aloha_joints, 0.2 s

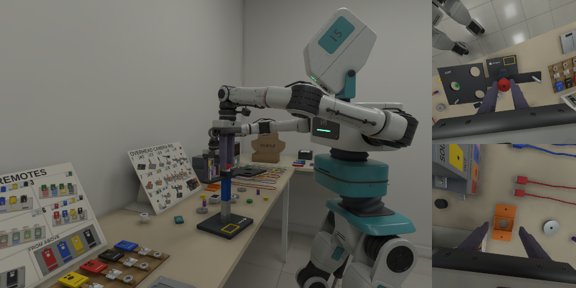R joints 80 55 -84 63 -94 85 126, 539 -467 60, 0 0 -100, -88 48 0, 86. L joints 106 7 -94 64 -77 96 -165, 535 30 238, 3 3 -100, 66 75 5, 33. Torso joints 353. Base. Camera 658 953 429, -9 -99 -12, -100 9 0
[1.851, 0.124, -1.637, 1.111, -1.351, 1.679, -2.877, 0.26, 1.395, 0.963, -1.471, 1.094, -1.642, 1.489, 2.201, 0.67, 0.353, 0.000, 0.000, 0.000]

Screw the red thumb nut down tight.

[1.853, 0.121, -1.640, 1.112, -1.355, 1.681, -2.876, 0.35, 1.395, 0.963, -1.471, 1.094, -1.641, 1.488, 2.201, 0.67, 0.353, 0.000, 0.000, 0.000]
